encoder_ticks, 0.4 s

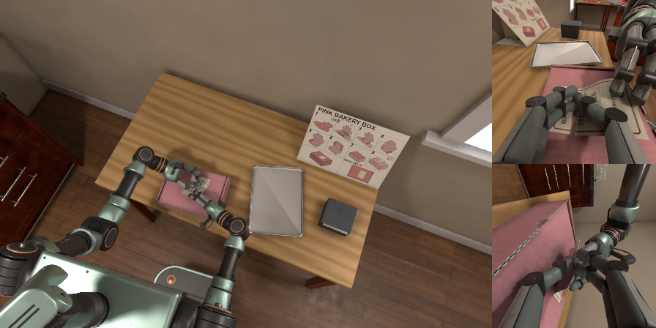R joints -6 -5 90 71 -66 -90, 462 2 926, 37 89 -26, 10 24 97, 0, tips 0 -8 146, 12 12 148, -12 6 146. L joints 22 -3 63 58 -86 -4, 528 10 909, 1 -87 -50, -100 -1 0, 0, tips 0 6 145, 12 -3 146, -12 -1 145. Torso joints 823. Base. Camera 152 -291 2208, 36 10 -93, 28 -96 1
1977,1989,3070,2858,1292,1019,0,0,-8,146,12,12,148,-12,6,146,2293,2017,2762,2708,1074,2001,0,0,6,145,12,-3,146,-12,-1,145,823,0,0,2048

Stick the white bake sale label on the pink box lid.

1981,1988,3067,2855,1292,1019,20,0,-21,146,12,19,146,-12,15,146,2293,2018,2750,2704,1079,1995,0,0,4,144,12,-1,145,-12,-1,145,823,0,0,2048
